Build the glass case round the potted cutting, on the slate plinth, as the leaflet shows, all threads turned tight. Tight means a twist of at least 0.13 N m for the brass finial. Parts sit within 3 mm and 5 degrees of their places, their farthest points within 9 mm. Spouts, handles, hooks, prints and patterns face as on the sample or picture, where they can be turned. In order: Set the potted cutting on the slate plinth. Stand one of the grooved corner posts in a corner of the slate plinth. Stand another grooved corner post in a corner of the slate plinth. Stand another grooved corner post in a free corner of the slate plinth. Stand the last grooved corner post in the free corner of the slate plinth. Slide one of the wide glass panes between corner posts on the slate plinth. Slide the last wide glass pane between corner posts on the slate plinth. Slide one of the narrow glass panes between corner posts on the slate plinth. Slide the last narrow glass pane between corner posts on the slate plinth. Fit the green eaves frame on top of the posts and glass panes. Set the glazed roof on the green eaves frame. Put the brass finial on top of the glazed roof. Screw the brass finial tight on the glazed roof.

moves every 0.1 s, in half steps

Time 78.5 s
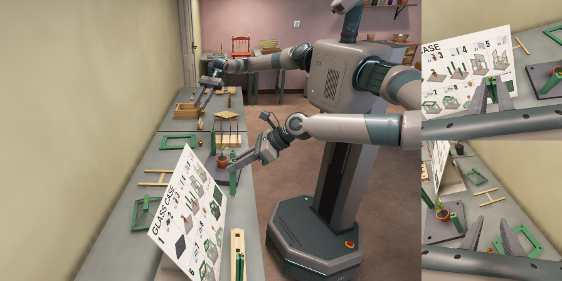C529 R479617552454564439420500560040e552592665 L511622426426565519525501597019e632559368

L472494647e391512533
L466500645502504501500e382514542
L460504643502504501500e375516551
L452510640e371522561
L446518636e367526570
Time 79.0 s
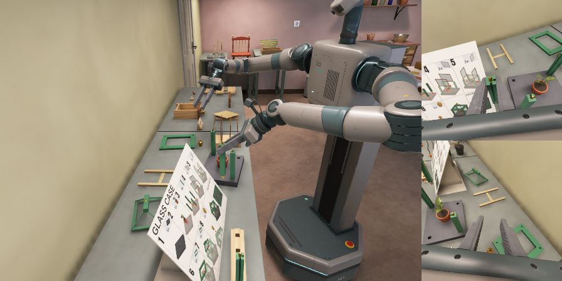C529 R479617552454564439420500560040e552593665 L502623455427565521528500596019e609562376

L440526629500498500500e368530583
Re500500497 L435534623e374538588
L431546611500496500500e386548591
L429552597e402554590
L440556570500496503500e425548575
